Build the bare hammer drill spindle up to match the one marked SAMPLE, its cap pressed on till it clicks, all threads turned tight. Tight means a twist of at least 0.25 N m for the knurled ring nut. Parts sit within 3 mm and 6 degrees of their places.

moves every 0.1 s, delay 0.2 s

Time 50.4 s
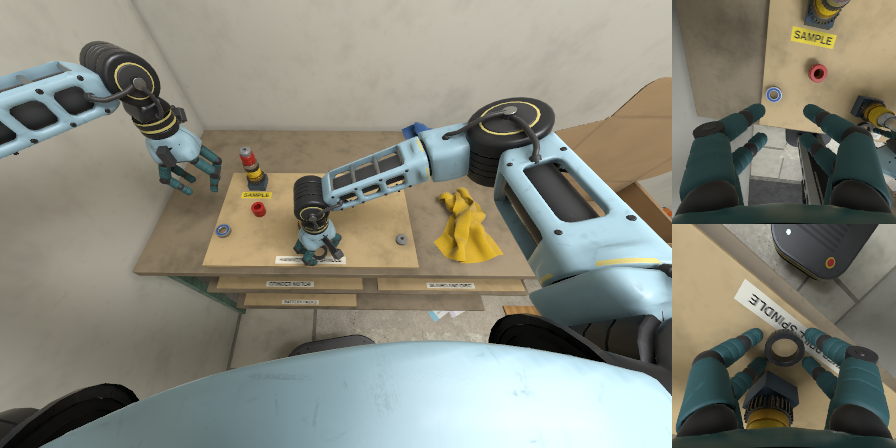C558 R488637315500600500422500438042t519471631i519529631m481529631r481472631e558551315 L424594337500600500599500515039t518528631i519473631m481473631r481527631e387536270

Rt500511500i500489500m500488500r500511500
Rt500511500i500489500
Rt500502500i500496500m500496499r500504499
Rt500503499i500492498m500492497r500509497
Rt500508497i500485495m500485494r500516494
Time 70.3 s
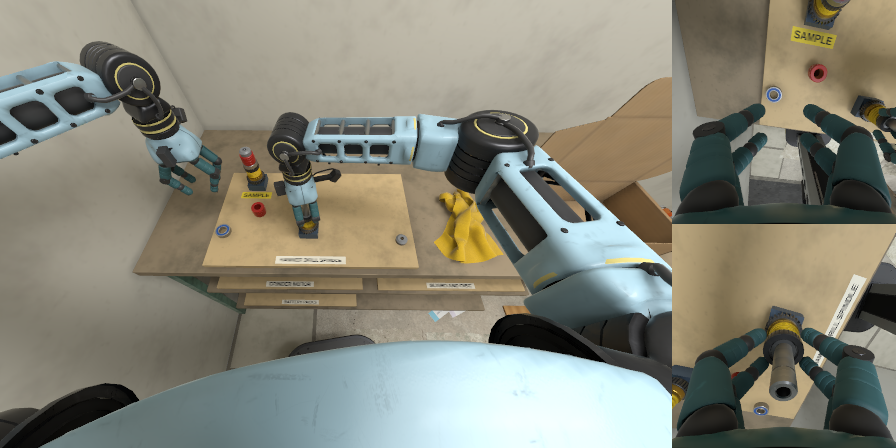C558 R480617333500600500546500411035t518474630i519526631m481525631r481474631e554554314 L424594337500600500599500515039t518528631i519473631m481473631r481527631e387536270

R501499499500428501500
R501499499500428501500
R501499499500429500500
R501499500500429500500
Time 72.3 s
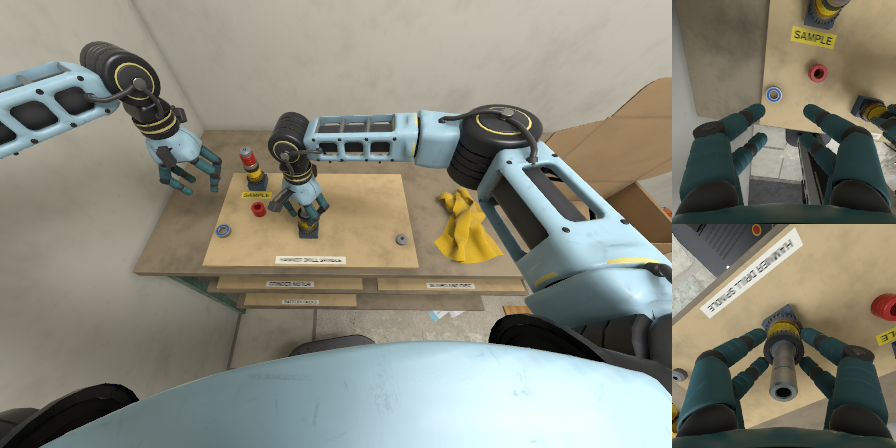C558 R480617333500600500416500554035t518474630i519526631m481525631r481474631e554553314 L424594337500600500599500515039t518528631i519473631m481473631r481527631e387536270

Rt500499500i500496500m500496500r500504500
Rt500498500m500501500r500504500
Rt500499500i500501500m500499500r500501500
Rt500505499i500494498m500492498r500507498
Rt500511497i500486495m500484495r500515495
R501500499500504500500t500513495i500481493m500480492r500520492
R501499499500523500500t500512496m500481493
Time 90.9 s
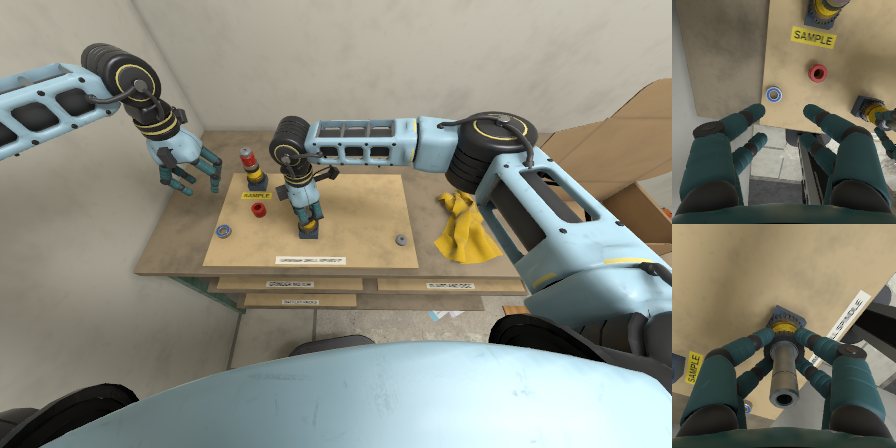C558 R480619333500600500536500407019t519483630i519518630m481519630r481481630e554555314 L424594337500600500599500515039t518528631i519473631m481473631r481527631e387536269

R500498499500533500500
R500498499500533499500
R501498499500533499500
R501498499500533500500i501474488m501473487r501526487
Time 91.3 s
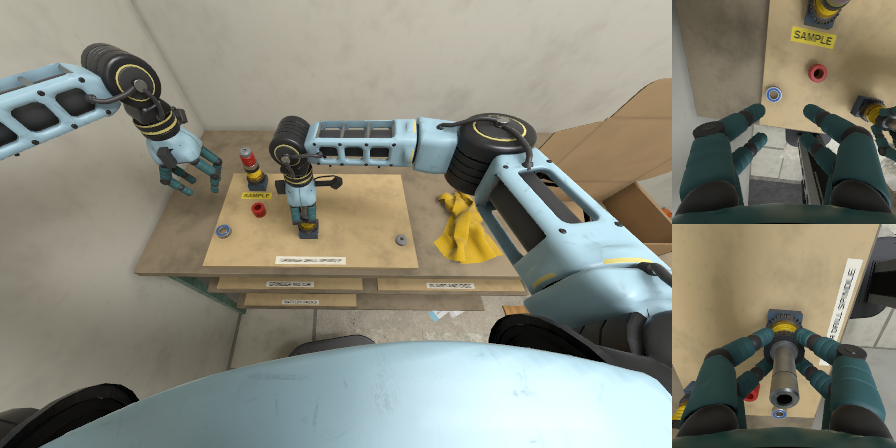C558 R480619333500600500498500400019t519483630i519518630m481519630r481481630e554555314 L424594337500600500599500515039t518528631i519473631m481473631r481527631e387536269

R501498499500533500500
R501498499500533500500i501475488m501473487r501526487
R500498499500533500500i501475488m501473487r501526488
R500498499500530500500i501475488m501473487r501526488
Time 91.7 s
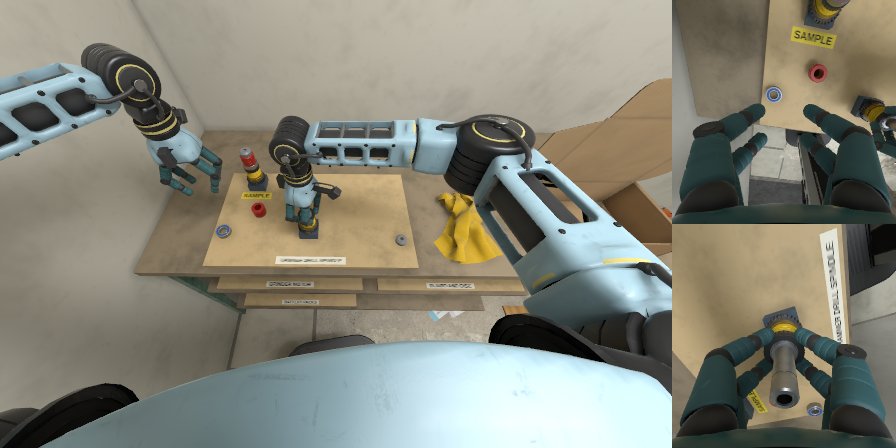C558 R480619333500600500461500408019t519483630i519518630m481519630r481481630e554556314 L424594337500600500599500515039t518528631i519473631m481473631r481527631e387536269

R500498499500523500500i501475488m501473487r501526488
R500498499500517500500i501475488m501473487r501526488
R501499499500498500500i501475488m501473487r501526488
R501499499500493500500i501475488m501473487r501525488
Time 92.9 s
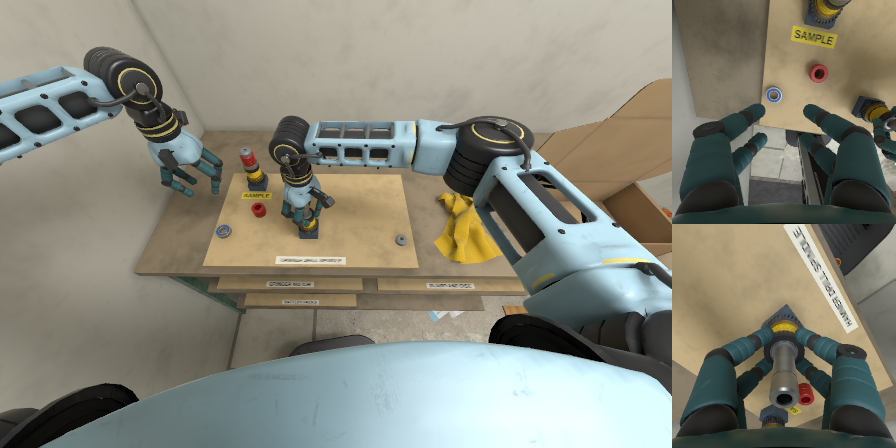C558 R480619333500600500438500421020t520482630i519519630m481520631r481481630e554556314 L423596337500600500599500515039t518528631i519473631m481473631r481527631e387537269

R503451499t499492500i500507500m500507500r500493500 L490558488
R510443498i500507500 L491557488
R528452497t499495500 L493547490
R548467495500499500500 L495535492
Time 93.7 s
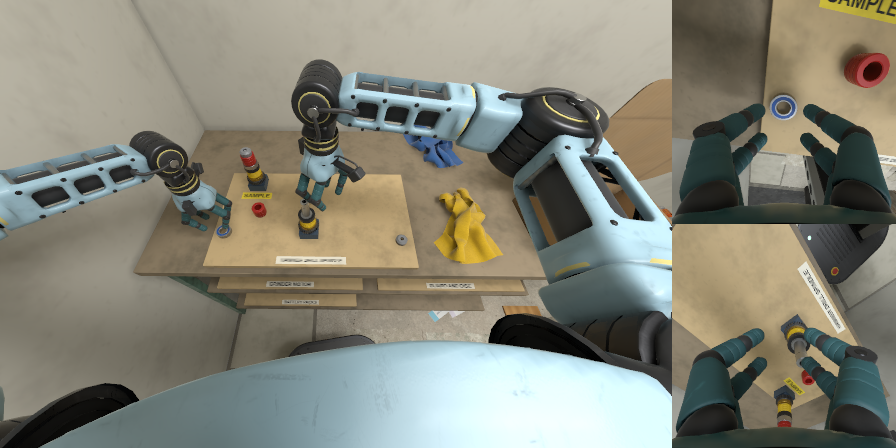C558 R496597332499600501439500421040t518472630i519529631m481528631r481472631e568547314 L418625331500600500599500515039t518528631i519473631m481473631r481527631e384548267

R577494492
R572495493
R560496494499499499500
R546497495
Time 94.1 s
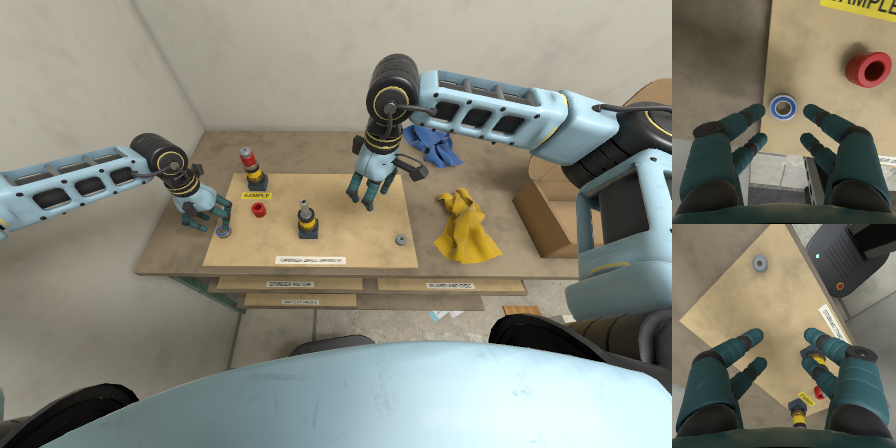C558 R524595329499600501440500420041t518471630i519529631m481528631r481472631e596547303 L418626331500600500599500515039t518528631i519473631m481473631r481527631e383548267

R528499496
hold
R504500499
hold
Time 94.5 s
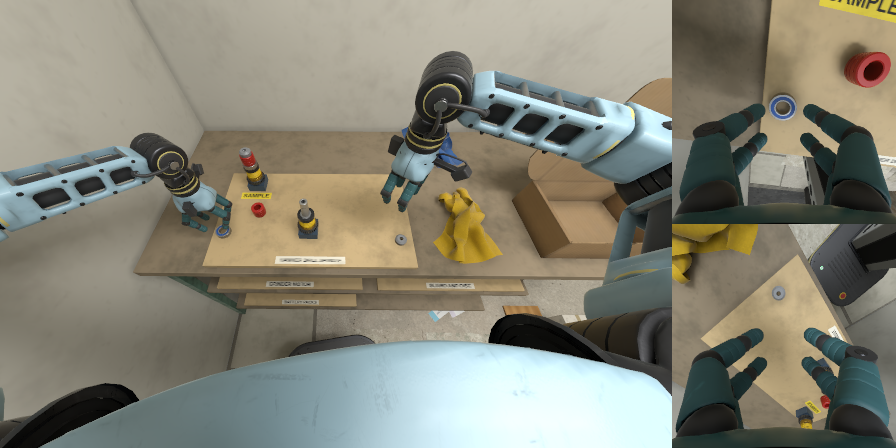C558 R535594329499600500440500420041t518471630i519529631m481528631r481472631e604547296 L418625331500600500599500515039t518528631i519473631m481473631r481527631e383548267

hold
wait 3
L499500499
hold
hold
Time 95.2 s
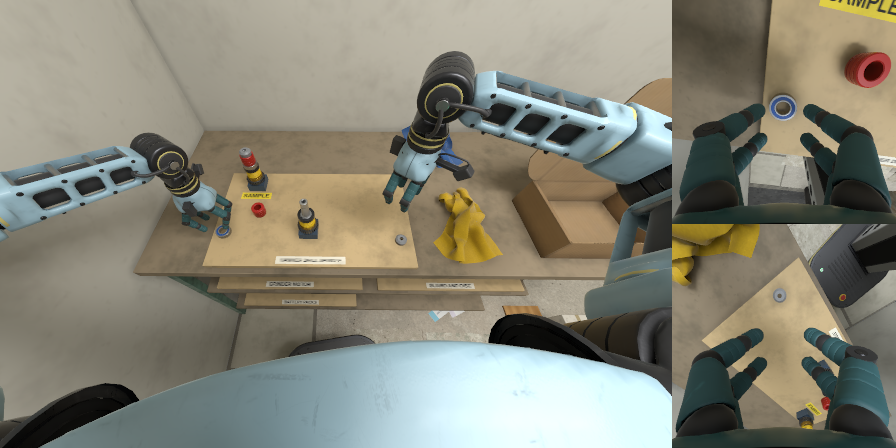C558 R536594329500600500440500420041t518471630i519529631m481528631r481472631e605547296 L418625331500600500599500515039t518528631i519473631m481473631r481527631e383548267

hold
L500510499
L499520499e503503505
L499526499e504506505
L499525499
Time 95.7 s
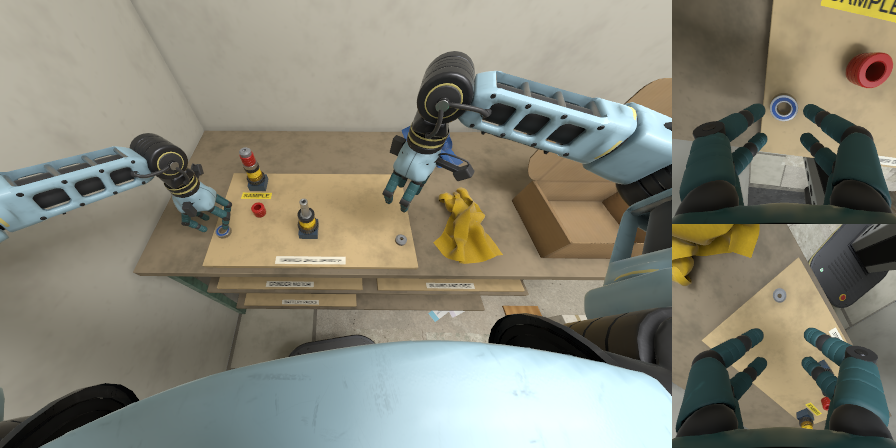C558 R536594329500600500440500420041t518471630i519529631m481528631r481472631e605547296 L418626331500600500599500515039t518528631i519473631m481473631r481527631e383548267

L500521499
L500517499
L500511499
L500505499501500500500
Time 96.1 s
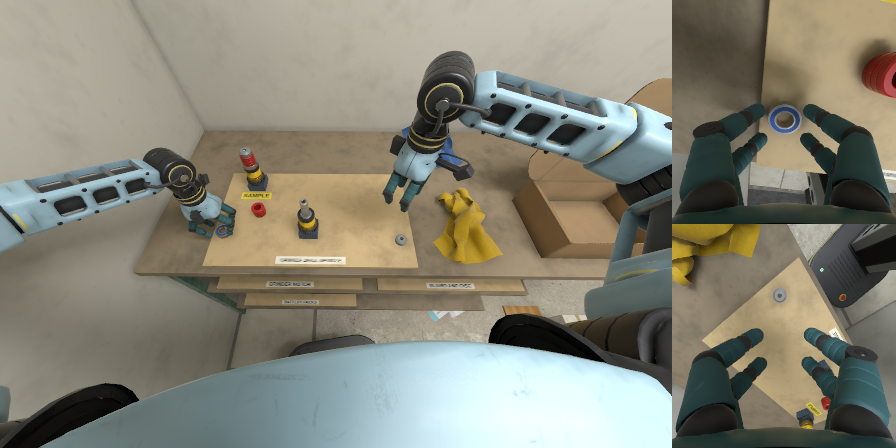C558 R536594329500600500440500420041t518471630i519529631m481528631r481472631e605547296 L417635331500600499599500515039t518528631i519473631m481473631r481527631e385551269

hold
hold
hold
L500500499t500494500i500506500m500506500r500494500
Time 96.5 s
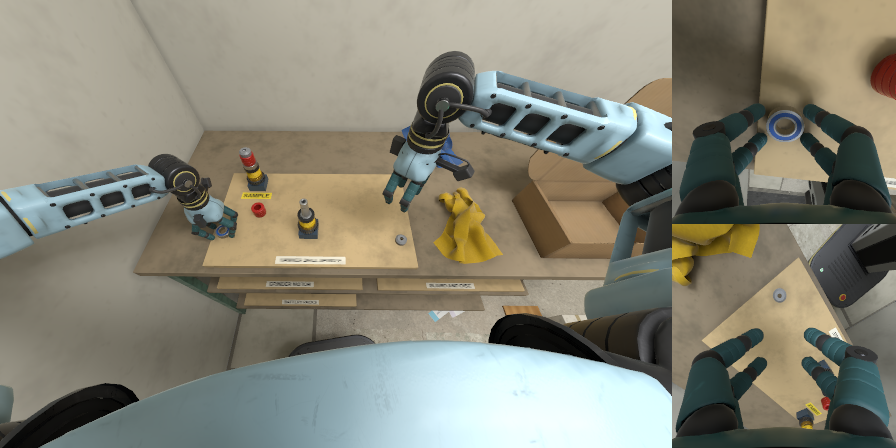C558 R536594329500600500440500420041t518471630i519529631m481528631r481472631e605547296 L417638332500600500599500515039t518528631i519473631m481473631r481527631e385552269

Lt500488500i500512500m500512500r500488500
Lt500491500i500503500m500509500r500491500
Lt500498498i500509497m500505498r500494498
R500500499
Lt500495498i500515497m500511497r500491497
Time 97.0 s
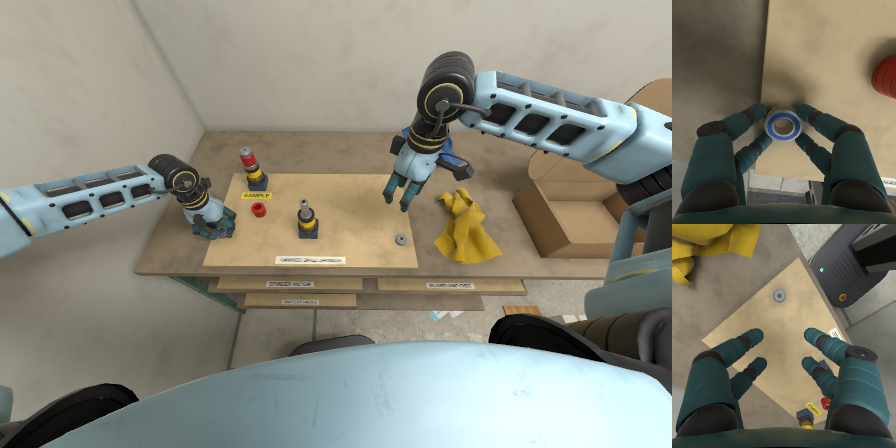C558 R536594329500600500440500420041t518471630i519529631m481528631r481472631e605547296 L417637332500600500599500515028t519519631i519474632m481480631r481520631e385552269

Lt500491498m500511497r500490497
Li500511498m500511497r500489497
Lt500491498i500512497m500511497r500488497
Lt500491498i500513496m500513496r500487496
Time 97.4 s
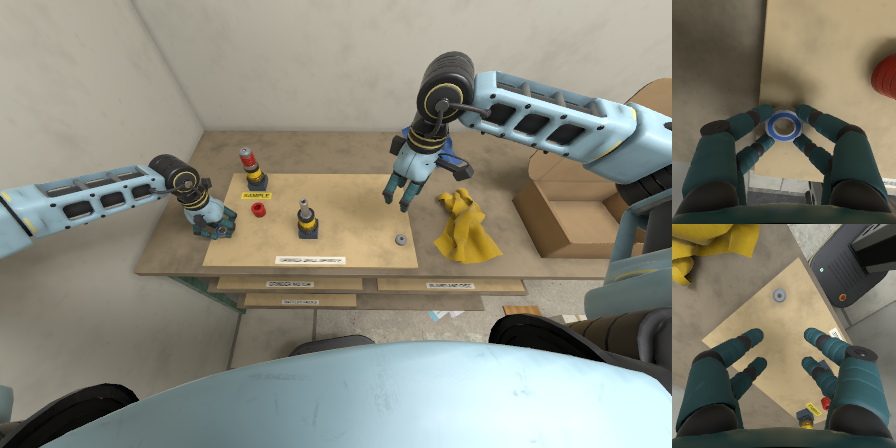C558 R536594328500600500440500420041t518471630i519529631m481528631r481472631e605547296 L417638331500600500599500515022t519519630i519481631m481482630r481518630e385552269

Lt500490497i500515495m500514495r500486495
L500494499t499489496i500516494m500516494r500485494
R500499499 L500484499i500517494r500484494
L505471499
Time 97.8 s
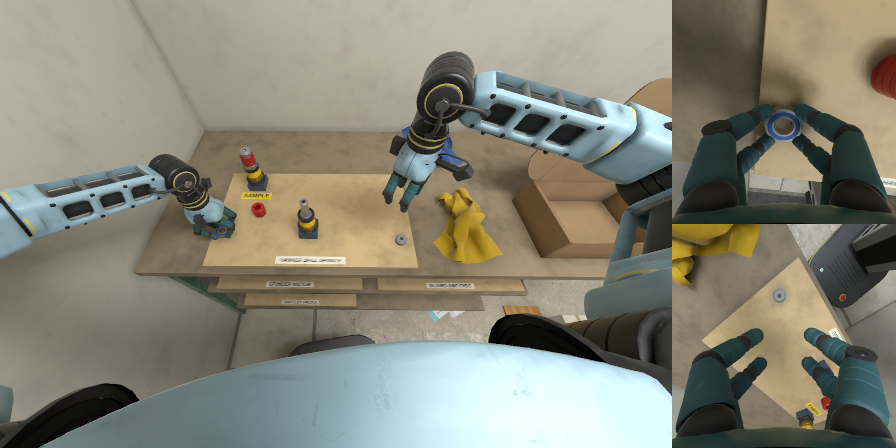C558 R536594328500600500440500420041t518471630i519529631m481528631r481472631e605547296 L417638331500600500599500515021t519518630i519481631m481483630r481517630e385552269

L514461499i500518493m500517493
L528456499t499489496i500519492m500518492r500483493
L544456500t499487495i500521491m500520491r500481492
L555456501
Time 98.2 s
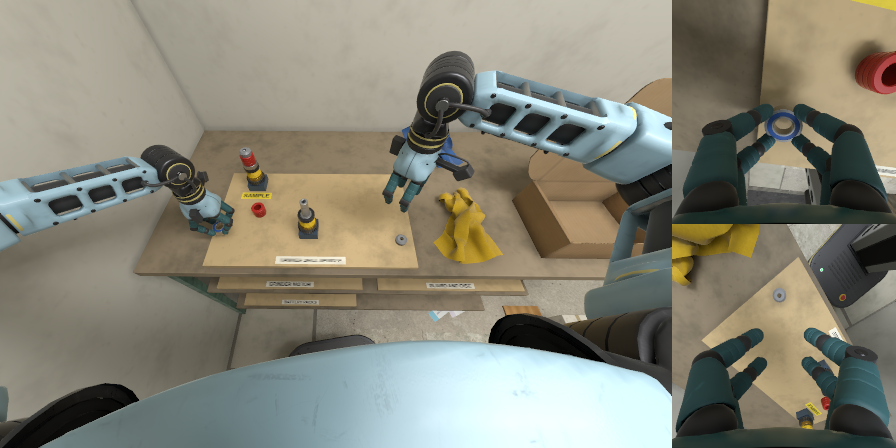C558 R536594328500600500440500420041t518471630i519529631m481528631r481472631e605547296 L419630331500600501599500515020t519517630i519481631m481483630r481516630e384549268

L560458500e522482525
L562458500e527479527
L562458500
L562459500
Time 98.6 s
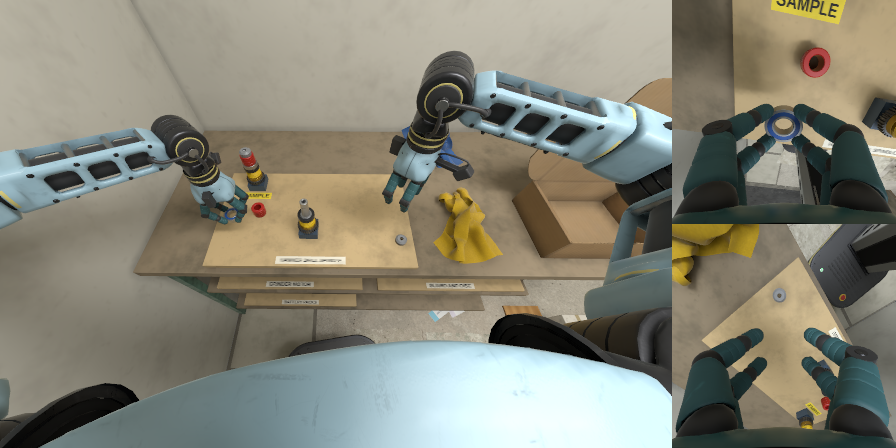C558 R536594328500600500440500420041t518471630i519529631m481528631r481472631e604547296 L437614332500600501599500515019t519517630i519482631m481483630r481516630e390542275

L562462500
L563471500
L563484500
L557496499
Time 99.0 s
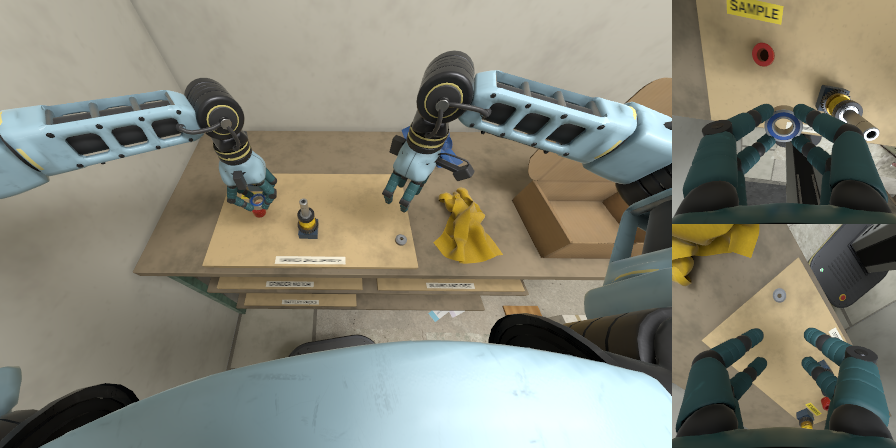C558 R536594328500600500440500420041t518471630i519529631m481528631r481472631e604547296 L456602332499600500599501515019t519517630i519482631m481483630r481516630e399537282

L547503499
L531504499
L516503499
hold
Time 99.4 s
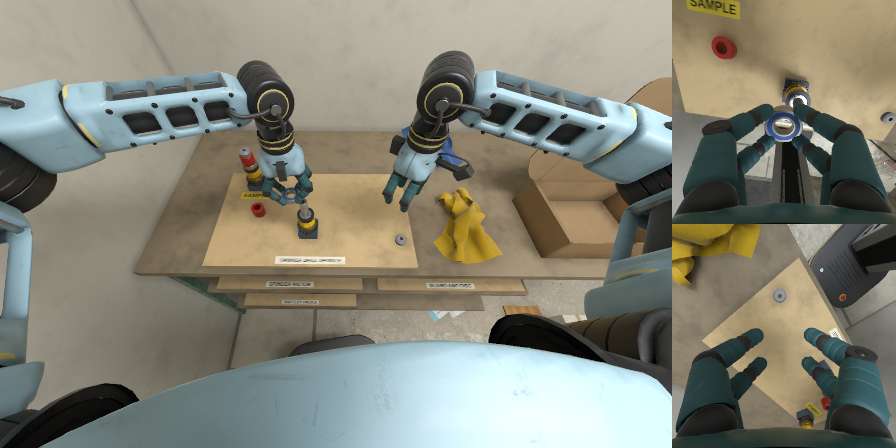C558 R536594328500600500440500420041t518471630i519529631m481528631r481472631e604547296 L475598333499600500599501515019t519517630i519482631m481483630r481516630e412536290

hold
hold
hold
hold
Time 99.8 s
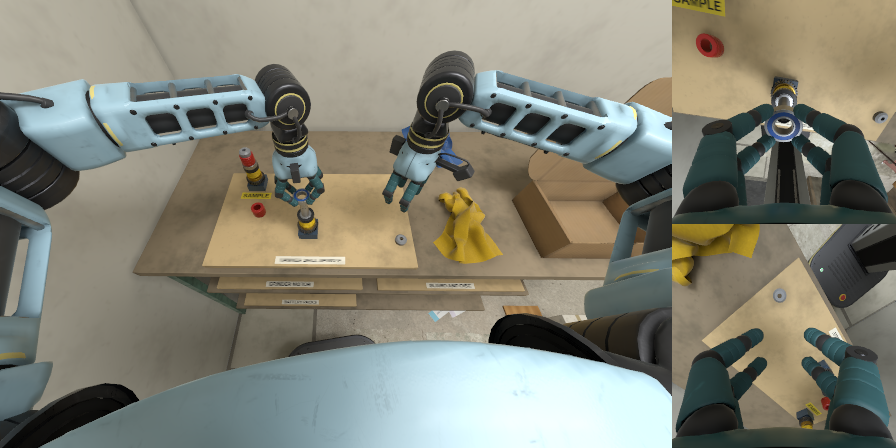C558 R536594328500600500440500420041t518471630i519529631m481528631r481472631e604547296 L479599333500600500599500515019t519517630i519482631m481483630r481516630e415536291

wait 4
Lt499488496i501521491m501520492r501481492
hold
hold
L499504498
L499509498
L499512498
L499513499
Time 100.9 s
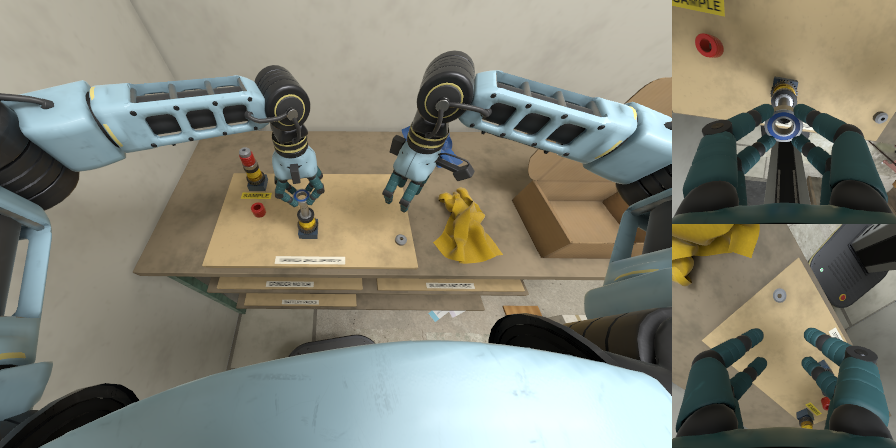C558 R536594328500600500440500420041t518471630i519529631m481528631r481472631e604547296 L479600333500600500599500515019t519517630i519482631m481483630r481516630e415536291

L500517499
L499523499
L499527498i501521491m501519492r501481492
L499527499i501521491m501519492r501481492
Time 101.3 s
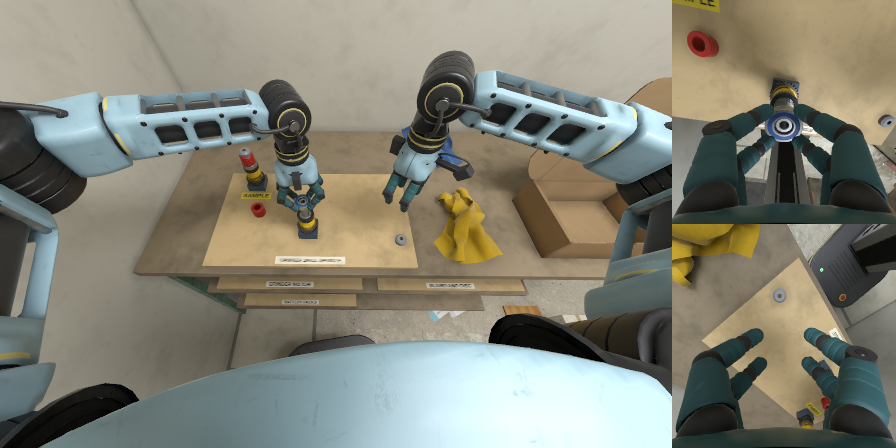C558 R536594328500600500440500420041t518471630i519529631m481528631r481472631e604547296 L479605333500600500599500515019t519517630i519482631m481483630r481516630e415538292

L499522499i501521491m501519492r501481492
L499515499i501521491m501519492r501481492
L499508498i501521491m501519492r501481492
Lt499491497i501516493m501515494r501485494
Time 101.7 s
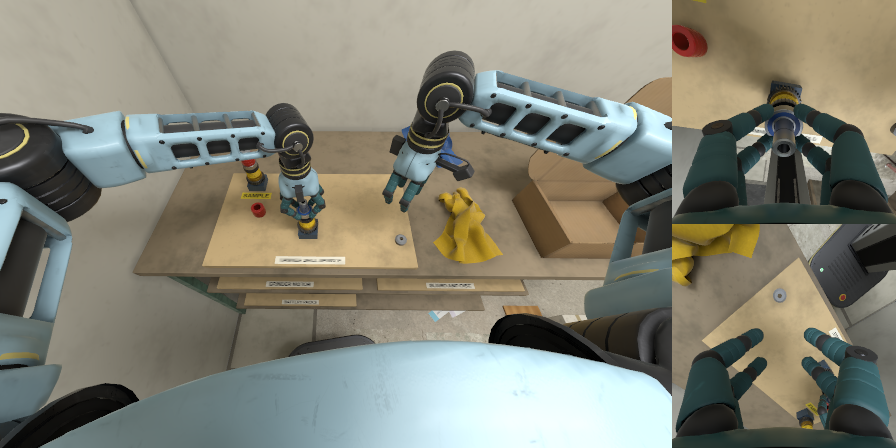C558 R536594328500600500440500420041t518471630i519529631m481528631r481472631e604547296 L479614333500600500599500515019t519517630i519482631m481483630r481516630e416543292

Lt500497499i500506498m500505498r500495498
Lt500501500i500499500m500499500r500501500
Lt500503500i500497500m500497500r500503500
Lt500504500i500496500m500496500r500504500
hold
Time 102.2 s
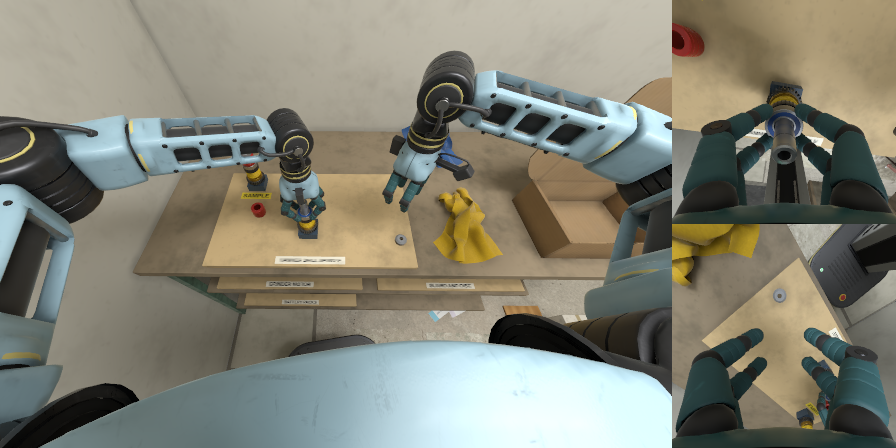C558 R536594328500600500440500420041t518471630i519529631m481528631r481472631e604547296 L479615332500600500599500515022t519519630i519480631m481482630r481518630e416543293

Li500498500
hold
Lm500499500
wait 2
L499486499t499502500i500498500m500497500r500503500
L498472499i500499500m500498500r500502500
L494458500500502500500r500502500e494479495
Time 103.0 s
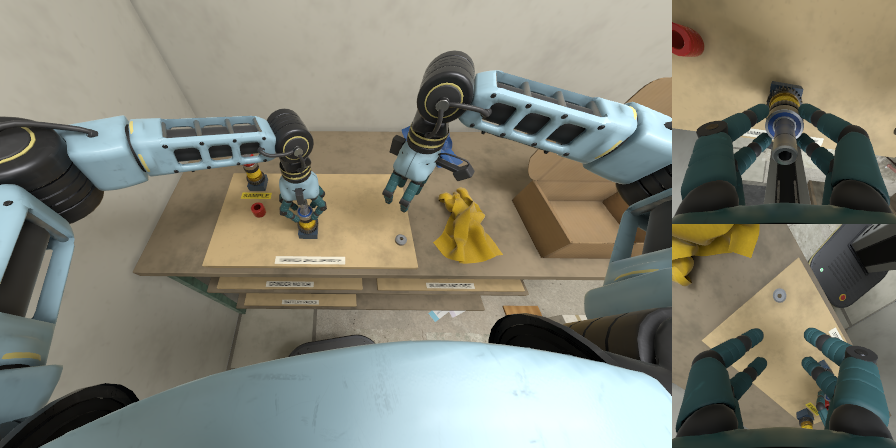C558 R536594328500600500440500420041t518471630i519529631m481528631r481472631e604547296 L479615332500600500599500515029t519522630i519477631m481478630r481522630e416543292

L488452503500504500500t500501501m500499501
L472461510500509500500
L456477517500514500500
L446498522500516500500
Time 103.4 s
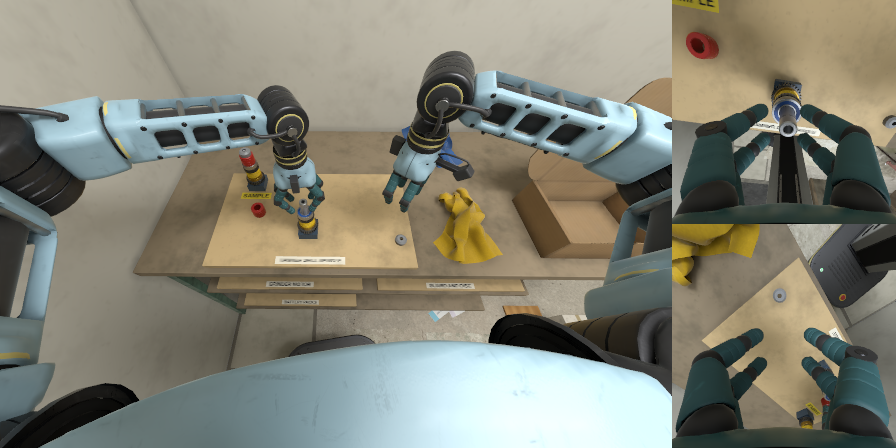C558 R536594328500600500440500420041t518471630i519529631m481528631r481472631e604547296 L478604333500600501599500513032t519524630i519476631m481476631r481524631e414538291

L443515522500514500500
L447531521500510501500
L452542519500507501500
L456548517
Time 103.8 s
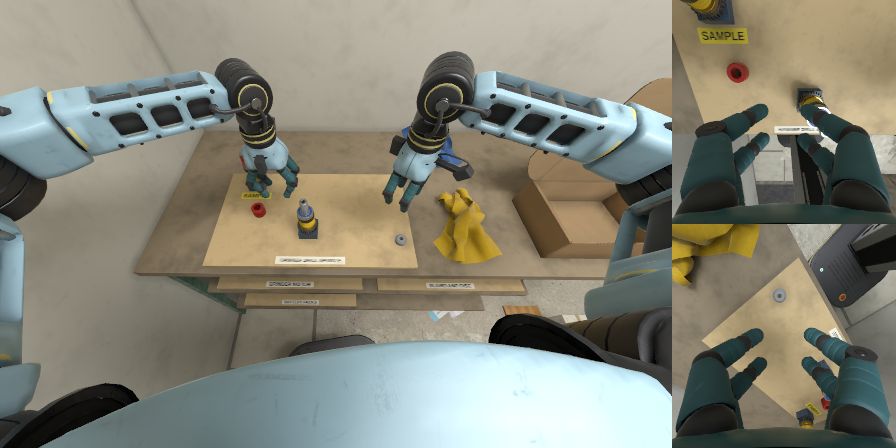C558 R536594328500600500440500420041t518471630i519529631m481528631r481472631e604547296 L462601340501600500600499497033t519525631i519476631m481475631r481524631e406538287

L459548515501503500500
L466540512501502500500
L475530509
L485517505
